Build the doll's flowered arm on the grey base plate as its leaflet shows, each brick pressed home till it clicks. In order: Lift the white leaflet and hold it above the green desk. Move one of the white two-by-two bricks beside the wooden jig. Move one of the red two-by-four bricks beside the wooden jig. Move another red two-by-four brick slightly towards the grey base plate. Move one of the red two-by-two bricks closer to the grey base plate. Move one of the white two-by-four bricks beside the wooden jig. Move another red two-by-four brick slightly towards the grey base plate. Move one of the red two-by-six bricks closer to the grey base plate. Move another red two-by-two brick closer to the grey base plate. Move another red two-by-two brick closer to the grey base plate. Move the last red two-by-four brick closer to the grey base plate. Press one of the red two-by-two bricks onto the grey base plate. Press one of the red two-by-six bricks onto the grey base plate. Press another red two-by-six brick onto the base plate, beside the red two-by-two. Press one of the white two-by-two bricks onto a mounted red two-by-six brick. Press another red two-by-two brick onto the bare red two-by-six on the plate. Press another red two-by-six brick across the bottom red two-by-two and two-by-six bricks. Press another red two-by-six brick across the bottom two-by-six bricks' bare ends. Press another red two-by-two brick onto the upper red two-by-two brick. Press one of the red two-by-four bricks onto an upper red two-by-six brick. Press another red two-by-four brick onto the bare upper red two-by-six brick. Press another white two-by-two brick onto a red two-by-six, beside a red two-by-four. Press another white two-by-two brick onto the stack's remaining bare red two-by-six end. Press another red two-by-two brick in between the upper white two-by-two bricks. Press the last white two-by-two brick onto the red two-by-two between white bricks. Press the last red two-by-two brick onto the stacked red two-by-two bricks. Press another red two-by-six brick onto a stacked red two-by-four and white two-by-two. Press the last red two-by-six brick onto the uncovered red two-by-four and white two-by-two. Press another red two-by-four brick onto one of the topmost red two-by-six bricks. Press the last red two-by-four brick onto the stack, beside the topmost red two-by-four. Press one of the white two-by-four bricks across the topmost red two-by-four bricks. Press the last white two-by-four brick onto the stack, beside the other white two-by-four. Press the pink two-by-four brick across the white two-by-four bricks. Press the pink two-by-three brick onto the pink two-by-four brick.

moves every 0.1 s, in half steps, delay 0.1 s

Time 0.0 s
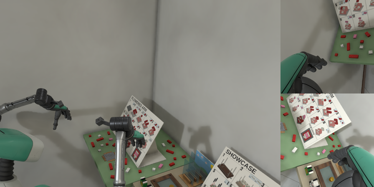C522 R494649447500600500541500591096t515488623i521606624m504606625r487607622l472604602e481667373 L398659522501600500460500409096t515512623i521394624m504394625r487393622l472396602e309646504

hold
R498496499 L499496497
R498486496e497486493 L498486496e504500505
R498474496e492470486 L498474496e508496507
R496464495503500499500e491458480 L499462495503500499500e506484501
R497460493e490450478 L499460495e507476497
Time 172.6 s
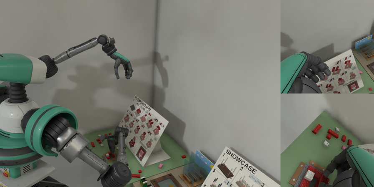C522 R466711527499600501454499589004t515533624i516559625m506545562r490543556l478542551e481663423 L481595537505594465409490460045t515483624i521423625m504423625r487423622l472420609e380584533

R501516503
R500510500500498500500
hold
R500502500
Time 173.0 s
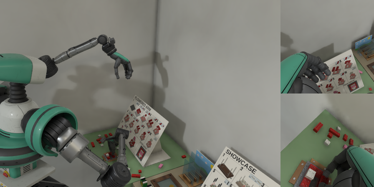C522 R466714528499600502453498588004t515533624i516559625m506545562r490543556l478542551e481664424 L481595537505594465409490460045t515483624i521423625m504423625r487423622l472420609e380584533

R501504498
R502502497
R504502493
R504502493
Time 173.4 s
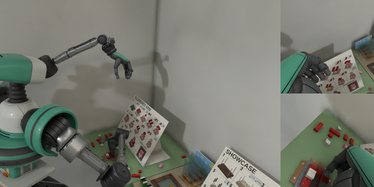C522 R467714528499600502453498588004t515534624i516560625m506545562r490543556l478542551e481664423 L481594537505594465409490460045t515483624i521423625m504423625r487423622l472420609e380584533

hold
hold
Rt502510497
R501502498
hold
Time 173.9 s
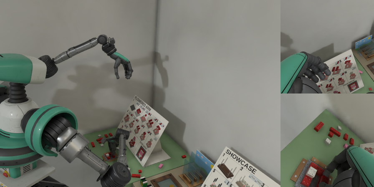C522 R467714527499600502453498588003t515534624i516560625m506545562r490543556l478542551e481663423 L481595537505593465409490460045t515483624i521423625m504423625r487423622l472420609e380584533

R498502499
R497502501
R496502502
R497502505
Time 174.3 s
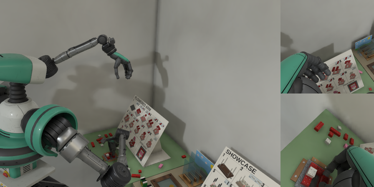C522 R467714527499600502453498588003t515534624i516560625m506545562r490543556l478542551e481663423 L481595537505594465409490460045t515483624i521423625m504423625r487423622l472420609e380584533

R497502505
R497502505
R495502504
R494502506
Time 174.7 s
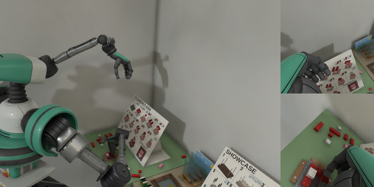C522 R466714528499600502453498588004t516533624i516559625m506545562r490543556l478542551e481664424 L481594537505594465409490460045t515483624i521423625m504423625r487423622l472420609e380584533

hold
hold
hold
R498496503
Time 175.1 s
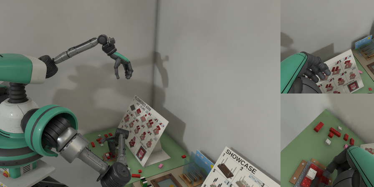C522 R466714528499600501453499588004t516532624i516558624m506545562r490543556l478542551e481664424 L481595537505594465409490460045t515483624i521423625m504423625r487423622l472420609e380584533

R498490503
R498484503
R496482502
R497484501
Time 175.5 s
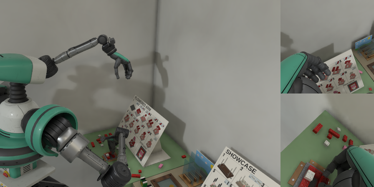C522 R466712529499600502453498588004t516533624i516559625m506545562r490543556l478542551e481663425 L481595538505593465409490460045t515483624i521423625m504423625r487423622l472420609e380584533

R500486500
hold
R500496500
hold
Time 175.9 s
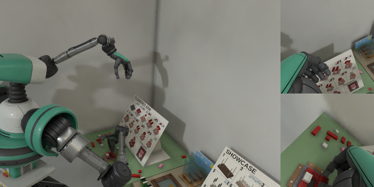C522 R466710529499600502453498588004t516533624i516559625m506545562r490543556l478542551e482663424 L481595537505594465409490460045t515483624i521423625m504423625r487423622l472420609e380584533

hold
R505486499500508500500
R513474498500518500500
R530482497500536500500
R544498494499552502500
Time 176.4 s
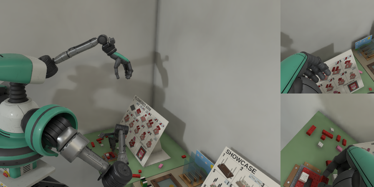C522 R469707528499600502466498594004t516533624i516559625m506545562r490543556l478542551e482662422 L481595537505593465409490460045t515483624i521423625m504423625r487423622l472420609e380584533

R549508492499560502500
R549512492500562500500
R547518496500562500500
R544524496498562499500
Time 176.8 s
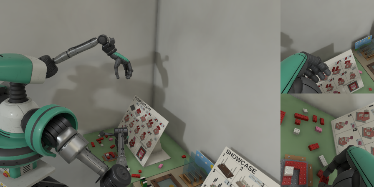C522 R480709527500600502510498599004t516533624i516559625m506545562r490543556l478542551e480663417 L481595537505593465409490460045t515483624i521423625m504423625r487423622l472420609e380584533

R534532497498558499500
R524534498500552500500
R513530498500540500500
R505522499498526499500
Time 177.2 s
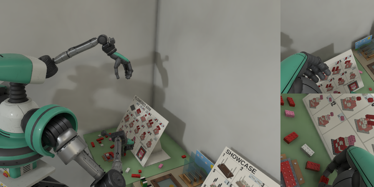C522 R485716526500600502546498589004t516533624i516559625m506545562r490543556l478542551e474669418 L481595537505593465409490460045t515483624i521423625m504423625r487423622l472420609e380584533

R500512500498514499500
hold
hold
hold
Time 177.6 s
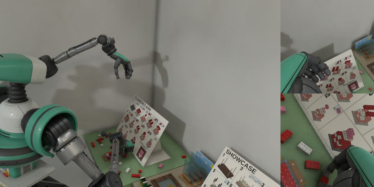C522 R485717526500600501551499586004t516533624i516559625m506545562r490543556l478542551e473671419 L481595537505594465409490460045t515483624i521423625m504423625r487423622l472420609e380584533

Rt501506499i500496499
Rt499500500i500499500
Rt500499500i500501500
Rt500498500i500501500
Rt500498500i500502500
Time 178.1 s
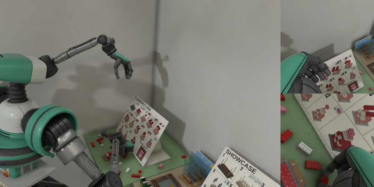C522 R485717526501600501551499586006t515532625i516561625m506545562r490543556l478542551e473671419 L481595537505594465409490460045t515483624i521423625m504423625r487423622l472420609e380584533

hold
Rt500498500m500500501r500500501l500500501
Ri500501500m500499505r500500503l501498503
Ri499502500m500497506r500499503l500499503
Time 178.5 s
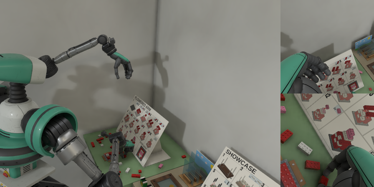C522 R485717526501600501551499586009t515529625i516562625m506545563r490543557l478542552e473671419 L481595537505594465409490460045t515483624i521423625m504423625r487423622l472420609e380584533

R500498500m500499507r500498506l501498505
R500488500m500500504r500499504l500499503
R501472498r500500504l500500503
R501462498m500500502r500500502l500500502
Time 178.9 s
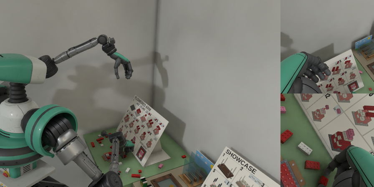C522 R485715526501600502551498586010t515529625i515565625m506543570r490541562l478539557e474671419 L481595537505593465409490460045t515483624i521423625m504423625r487423622l472420609e380584533

R500460500m500500502r500500502
R500468500m500500502r500500502l501500501
Rm500500502l501500501
Rr500499501
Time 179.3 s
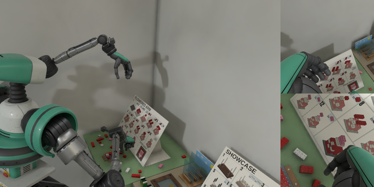C522 R485708526501600502551498586010t515529625i515565625m506543572r490541565l478540558e475669419 L481595537505593465409490460045t515483624i521423625m504423625r487423622l472420609e380584533

R498500499m500501502r500499501
hold
R497506501500498500500
R496516502
R497518501500498500500
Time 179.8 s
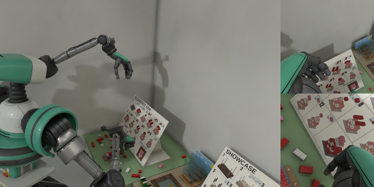C522 R485709526501600501550498586010t515529625i515565625m506543574r490540566l479539559e475670419 L481595537505594465409490460045t515483624i521423625m504423625r487423622l472420609e380584533

hold
R500502500
hold
hold
R500510500500498500500
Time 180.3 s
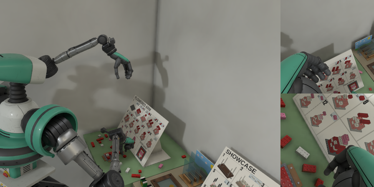C522 R485711526501600501550499587010t515529625i515565625m506543574r490540566l479539559e474670419 L481595537505594465409490460045t515483624i521423625m504423625r487423622l472420609e380584533

R503522499
R503526499499498497500
R500524500
R498518499500500500500
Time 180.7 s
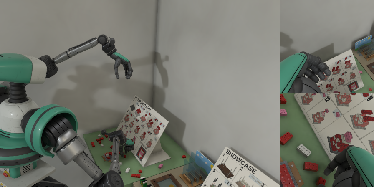C522 R485716526502600501549498587010t515529625i515565625m506543574r490540566l479539559e473671419 L481595537505594465409490460045t515483624i521423625m504423625r487423622l472420609e380584533

R498510499
R500504500
hold
hold
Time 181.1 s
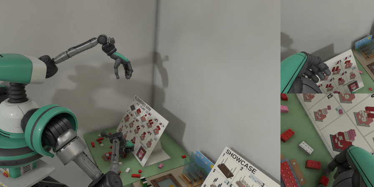C522 R485717526501600501549498587010t515529625i515565625m506543574r490540566l479539559e473671419 L481595537505594465409490460045t515483624i521423625m504423625r487423622l472420609e380584533

Rt499500500
Rt499503500i500498500
R499502502500502500500t499505500i500496500
Rt500506500
R500502500500502500500t500506500i500495500
R500502500t501506499i501495500
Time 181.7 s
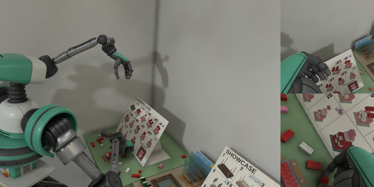C522 R485717526501600501550499587005t515532625i515561626m506543574r490540566l479539559e473671419 L481595537505594465409490460045t515483624i521423625m504423625r487423622l472420609e380584533

Rt500503499i500498499
Rt501507498i501494498m500500499r500500499l500500499
Rt501512496i501490496m500500497r500500497l500500497
Rt501513496
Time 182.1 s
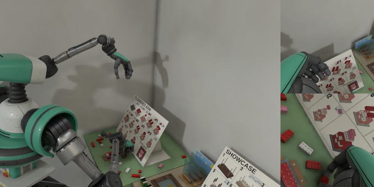C522 R485717526501600501550499587003t515534625i516560625m507544573r490540565l479539558e473671419 L481595537505594465409490460045t515483624i521423625m504423625r487423622l472420609e380584533

Rt501513496i502489496m500500497r500500497
Rm500500497r500500497l501501498
R500498500m500500497l501501498
R498482499500506500500m500500497r500500497l501501498
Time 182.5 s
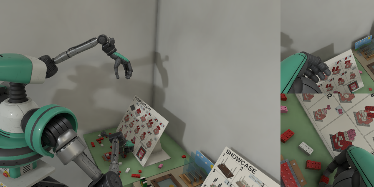C522 R485717526501600501550499587003t515534624i516560625m507544569r490540561l479540555e473671419 L481595537505594465409490460045t515483624i521423625m504423625r487423622l472420609e380584533

R493466500500514500500m500500497l500500498
R470460503500530500500m500500497r500501497l500500498
R448466506500546500500
R432480508500556500500m500500497r500501498l500501498
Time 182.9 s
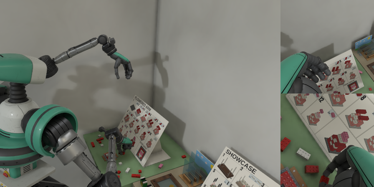C522 R479710527501600501567498574003t514534624i516560625m507544566r490541558l479540553e469676423 L481595537505594465409490460045t515483624i521423625m504423625r487423622l472420609e380584533

R429492509498556499500
R442502507498546499500
R459508506500532500500m500501498r499501499
R479506504500518500500
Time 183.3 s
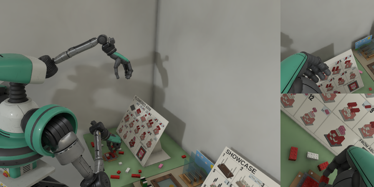C522 R467710528502600501587498549003t514534624i516560625m507544563r490541557l478541551e458684434 L481595538505593465409490460045t515483624i521423625m504423625r487423622l472420609e380584533

R493502500
hold
hold
R502510501499498502500
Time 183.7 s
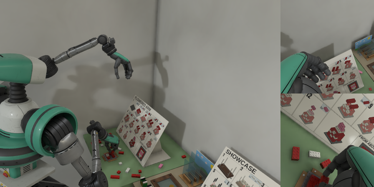C522 R466711528502600501589498546003t514534624i516560625m507545562r490542556l478541551e457684435 L481595537505594465409490460045t515483624i521423625m504423625r487423622l472420609e380584533

R503520502
R502518501499498502500
R500510500
R500504500
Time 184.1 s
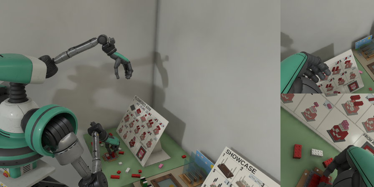C522 R467714529501600500588499547003t514534624i516560625m507545562r490542556l478541551e457684434 L481595537505594465409490460045t515483624i521423625m504423625r487423622l472420609e380584533

R500504500
R498504499t502512496i501490497r500501499
R496504495
R493504496
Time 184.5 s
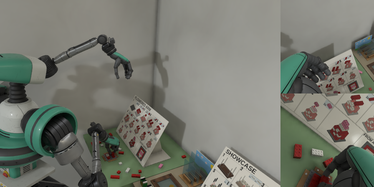C522 R466714528501600501588499547003t515535624i516561625m507545562r490542556l478541551e457684434 L481595537505594465409490460045t515483624i521423625m504423625r487423622l472420609e380584533

R493504496
hold
hold
hold
R500502500t501505499i501494499
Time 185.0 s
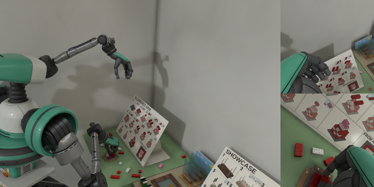C522 R466714528501600501588499547003t515535624i515561625m507545562r490543556l478541551e456684433 L481595537505593465409490460045t515483624i521423625m504423625r487423622l472420609e380584533

R502502501t500501500i500499500
Rt500499500i500501500
R500500500t500499500i500502500
R500496500t500498500i500502500
R500490500t500498500i499503500
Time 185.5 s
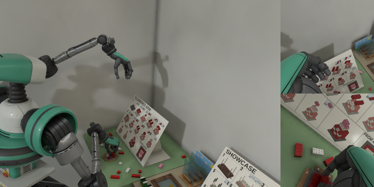C522 R466714528501600500588499547006t515533624i515563626m507545562r490543556l478541551e456684434 L481595537505593465409490460045t515483624i521423625m504423625r487423622l472420609e380584533

R500478500t500495500i499504500m500499504r500500503l500500502
R502470501i500503500r500499504l500499503e511494509
R511470504504500493500t500496500m500499508r500498507l501498506
R523476509507500485500m500500505
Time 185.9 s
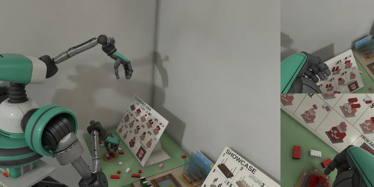C522 R466709529501600501588498547012t514528624i515567626m507544566r490542559l478541553e458683435 L481594537505594465409490460045t515483624i521423625m504423625r487423622l472420609e380584533

R522486506508500484500r500501503l500500503
R514490504508500486500m499500502r500500502l500500502
R506494501m499500502r500500502l500500502
R502498501502500497500m500500502
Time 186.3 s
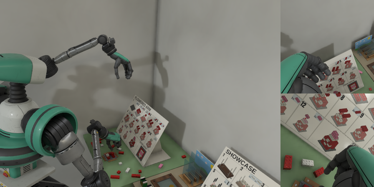C522 R471706530512599506587487547013t514527624i515567626m506543571r490541564l478540558e460683434 L481595537505593465409490460045t515483624i521423625m504423625r487423622l472420609e380584533

Rm500500502
Rm500500502r500499501
R500502500m500500502
R497512501
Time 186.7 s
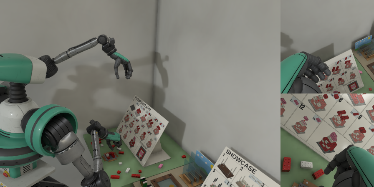C522 R471706530513599507587486547013t514527624i515567626m506543573r490540566l478540559e460683434 L481595537505593465409490460045t515483624i521423625m504423625r487423622l472420609e380584533

R496524500
R497528501
R500526500
R503524499
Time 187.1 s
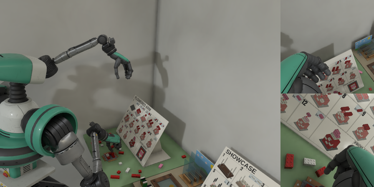C522 R470711531513599507587486547013t514527624i515567626m506543574r490540566l478540559e458683433 L481594537505594465409490460045t515483624i521423625m504423625r487423622l472420609e380584533

R504532498
R505532499t501499501
R505528499
R503504499t501494502
